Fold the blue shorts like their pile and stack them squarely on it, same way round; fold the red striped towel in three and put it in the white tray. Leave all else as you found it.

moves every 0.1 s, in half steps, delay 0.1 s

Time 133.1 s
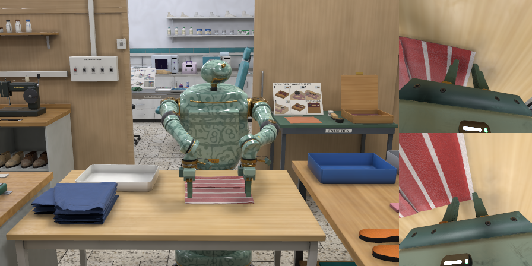C513 R488670660500600501498501400033e466600727 L551670659500600500498500400031e583611725

R499534498 L499542498
R500522500498500501500 L500524500
hold
hold
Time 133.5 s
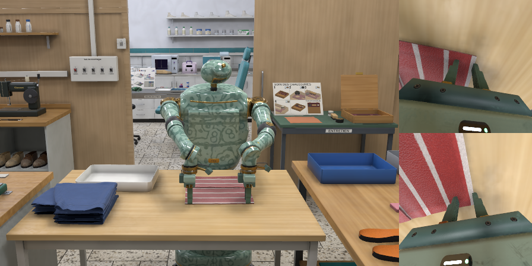C513 R488675659500600500498500400033e469605728 L551675659500600500498500400031e580613725

L501506502
hold
hold
R500502504500500500496 L501506506500500500496
R500502509 L500504509
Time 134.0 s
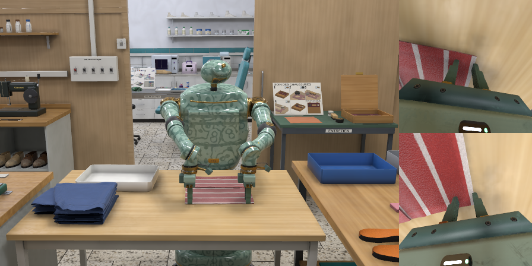C513 R488675659500600500498500400032e468604727 L551675659500600500498500400031e581613725

R500502509500500500496 L500504509502500499496
R500502504500500500496
R501504502500500500496 L501504502500500500496
R501502502500500500496
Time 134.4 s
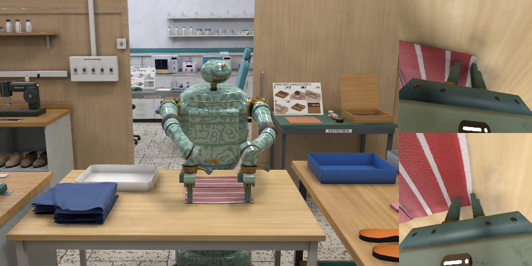C513 R488675660500600500498500400023e465602727 L551675660500600500498500400021e582614726

hold
hold
R500504504502500499496 L503504505500500500496
R500504509 L502504508
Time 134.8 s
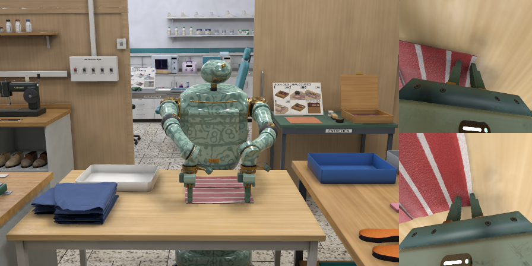C513 R488675661500600500498500400017e465602727 L551675660500600500498500400017e583614726

R501502506500500500496 L502504508500500500496
R500502504
L501506502500500500497
hold
